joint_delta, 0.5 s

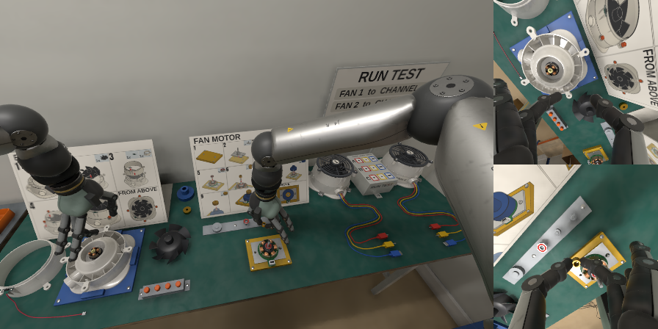R joints 105 14 -119 102 -64 9 -65, 489 -54 78, 0 -2 -100, -48 -88 2, 8, tips 0 -13 145, 23 86 141, 0 13 146, -23 86 141. L joints 133 66 -138 116 -76 11 -66, 446 399 160, 0 0 -100, 94 -34 0, 43, tips 0 32 145, 23 -101 130, 0 -29 147, -23 -101 130. Torso joints 722. Base. Camera 139 2 655, 74 0 -68, 0 -100 0

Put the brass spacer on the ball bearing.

R537524511627485493512492t500507497i500495503m500489496r500496503 L497499499498502499500499t500500500i500498499m500500500r500498499 T501 B500500500
